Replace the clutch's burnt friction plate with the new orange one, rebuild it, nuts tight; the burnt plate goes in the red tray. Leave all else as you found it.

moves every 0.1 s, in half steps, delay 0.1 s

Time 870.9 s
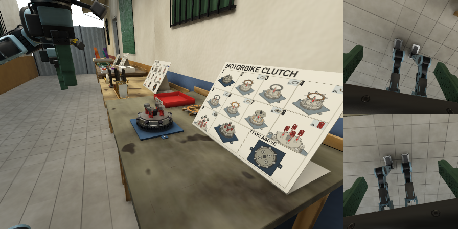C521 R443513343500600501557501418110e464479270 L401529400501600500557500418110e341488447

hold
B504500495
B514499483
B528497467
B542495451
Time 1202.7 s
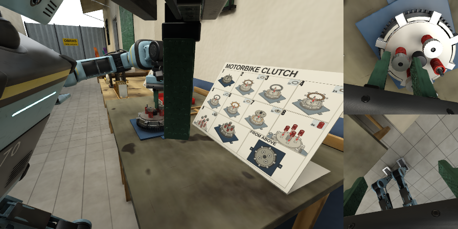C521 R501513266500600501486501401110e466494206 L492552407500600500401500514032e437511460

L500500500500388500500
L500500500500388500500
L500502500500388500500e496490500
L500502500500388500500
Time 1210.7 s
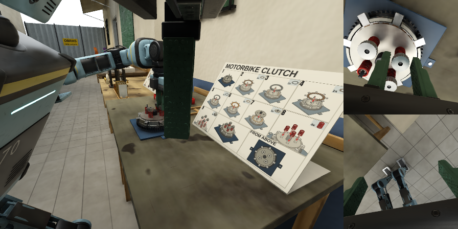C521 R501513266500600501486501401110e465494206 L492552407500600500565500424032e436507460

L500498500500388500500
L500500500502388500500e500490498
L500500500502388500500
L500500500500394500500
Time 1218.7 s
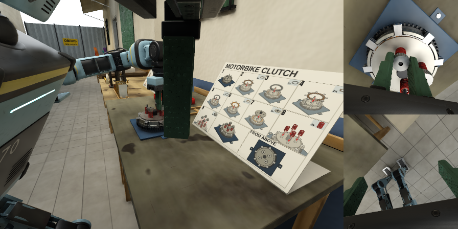C521 R501513266500600501486501401110e465493206 L492552407500600500428500430022e436510460

L500500500500612502500
L500500500500612500500
L500500500498612500500e504504498
L500500500498614500500
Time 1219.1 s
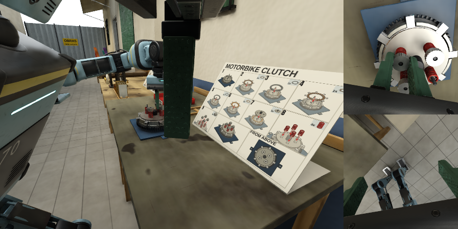C521 R501513266500600501486501401110e465494206 L492552407500600500400500506022e437511460

L500500500500614500500
L500500500500612500500e500502500
L500500500500612500500
L500500500498612500500
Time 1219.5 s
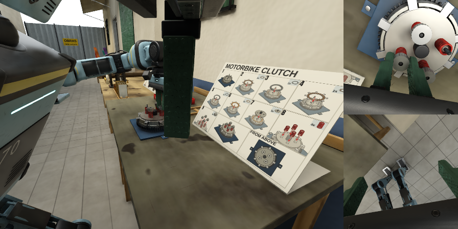C521 R501513266501600501486501401110e465494206 L492552407500600500438500579022e437512460

L500500500498612500500
L500500500500612500500e504502498
L500500500500606500500
L500500500498568500500
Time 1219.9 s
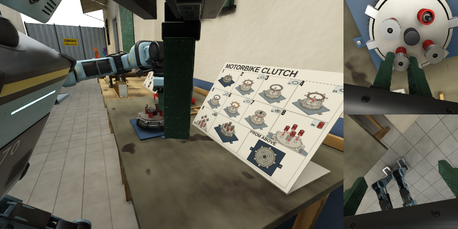C521 R501513266500600501486501401110e465494206 L492552407500600500516500599022e437514460

hold
hold
L500500500500502500500
L500500500500506500500
L500500500500530500500
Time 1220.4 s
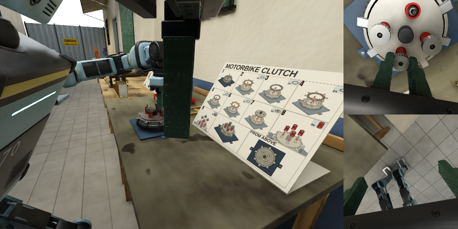C521 R501513266501600501486501401110e465494206 L492552407500600500535500594022e437514460

L500500500500550500500
L500500500500540500500
hold
hold
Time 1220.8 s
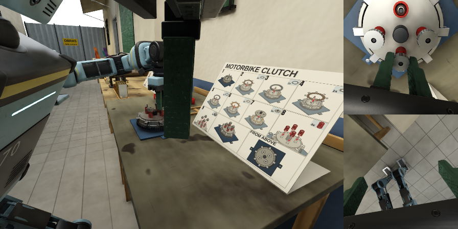C521 R501513266500600501486501401110e465494206 L492552407500600500556500583022e437515460

hold
L500500500500504500512
hold
hold
